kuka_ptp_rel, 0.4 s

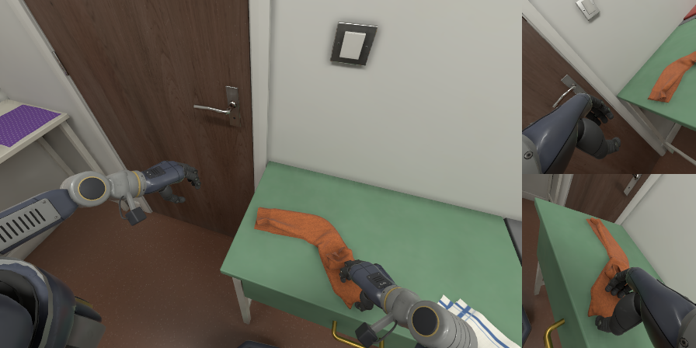R joints 13 -24 1 123 28 -69 -45, 331 -172 817, 5 3 -100, 88 47 6, 48, tips 15 13 125, 21 76 125, 4 77 125, -12 78 122, -27 84 111. L joints 93 79 -108 108 106 -23 -38, 459 284 943, 28 -19 -94, -79 51 -34, 37, tips 15 -21 124, 21 -73 126, 4 -72 126, -13 -73 121, -28 -75 109. Torso joints 595. Base. Camera 109 16 1455, 66 13 -74, 19 -98 0

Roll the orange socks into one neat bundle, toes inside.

R: PTP_REL {A1 -0.19, A2 0.88, A3 -0.63, A4 -0.48, A5 -0.70, A6 -0.02, A7 0.89}
R: GRIP(25.6)
R: SET_thumb({thumb_x -0.1, thumb_y 2.3, thumb_z 0.0})
R: SET_index({index_x 0.0, index_y -4.5, index_z 0.0})
R: SET_middle({middle_x 0.0, middle_y -6.1, middle_z 0.0})
R: SET_ring({ring_x 0.0, ring_y -6.9, ring_z 0.1})
